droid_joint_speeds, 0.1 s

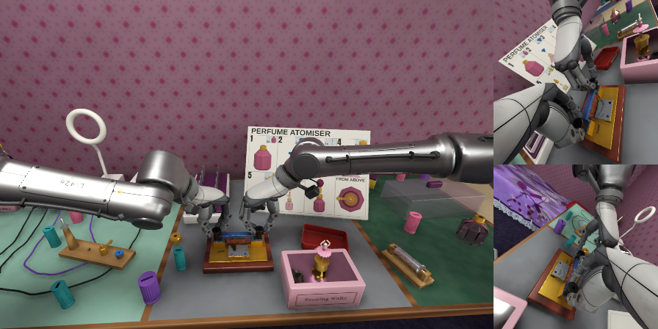R joints 93 58 -85 111 111 -44 -19, 598 -59 888, 1 -1 -100, 9 100 -1, 17, tips 16 33 134, 26 67 135, 7 66 134, -11 46 60. L joints 95 60 -95 125 64 -43 54, 597 57 888, 0 0 -100, -70 71 0, 17, tips 16 -33 134, 26 -67 136, 6 -66 135, -11 -47 60. Torso joints 570. Base. Camera 147 -4 1299, 89 -4 -44, -5 -100 0

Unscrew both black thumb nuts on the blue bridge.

[-0.24, -0.53, 0.59, -0.96, 0.82, -1.51, -2.22, 0.98, 0.000, 0.000, 0.000, 0.000, 0.000, 0.000, 0.000, 0.000, 0.000, 0.000, 0.000, 0.000, 0.02, -0.38, 0.05, 0.20, -0.51, -1.53, 2.25, 0.98, 0.000, 0.000, 0.000, 0.000, 0.000, 0.000, 0.000, 0.000, 0.000, 0.000, 0.000, 0.000, -0.001, 0.000, 0.000, 0.00]
